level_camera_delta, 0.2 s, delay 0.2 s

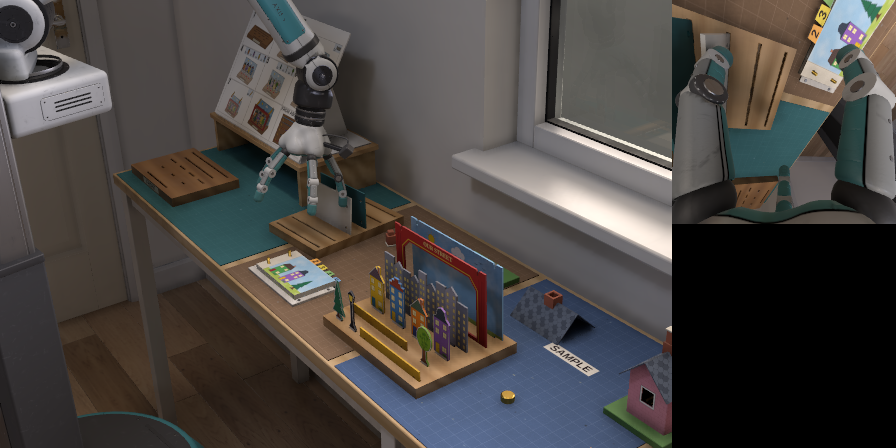R -121 818 1772, -21 97 -15, -98 -22 0, 158, tips 0 -92 145, 89 -29 145, 55 76 145, -55 76 145, -87 -27 145. Base. Camera 929, -2 45 89, 100 5 0

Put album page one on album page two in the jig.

R521500515500500500500t500497499i499500500m500500500r500500500l498497499 B500500500
